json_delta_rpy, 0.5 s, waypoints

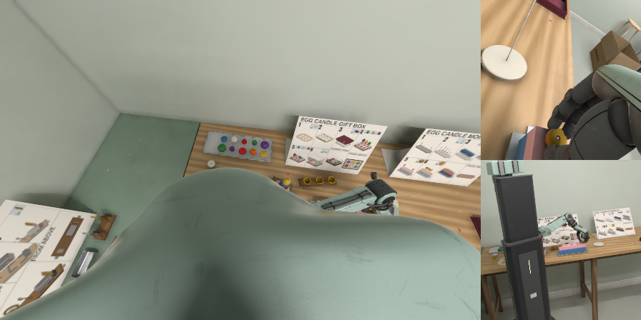R 57 -629 903, 1 0 -100, -64 -77 0, 17, tips 19 37 148, 31 72 150, 8 73 149, -13 52 67. Base. Camera 90 -14 1684, 43 -10 -90, -23 -97 0

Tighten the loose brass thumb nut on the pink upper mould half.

{"arm": {"position": {"x": 0.6, "y": -0.3, "z": -0.1}, "rotation": {"roll": 0.4, "pitch": 0.6, "yaw": -41.6}, "grip": 0.02, "thumb": {"thumb_x": 4.5, "thumb_y": 17.9, "thumb_z": -5.0}, "index": {"index_x": -3.0, "index_y": -11.0, "index_z": -4.0}, "middle": {"middle_x": -0.4, "middle_y": -6.8, "middle_z": -3.2}, "ring": {"ring_x": 0.0, "ring_y": 0.0, "ring_z": -0.1}}}
